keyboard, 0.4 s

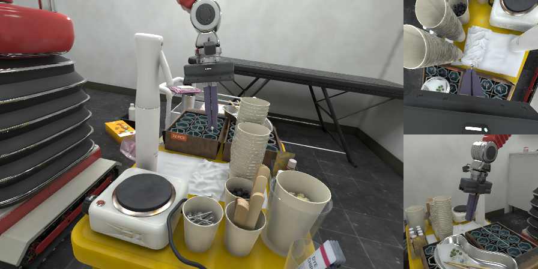R 58 224 570, 19 97 -16, -97 21 13, 2. Camera 345, 5 41 91, 99 -12 0

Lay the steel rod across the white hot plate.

> a1 r14 s9 e1 j1 x1
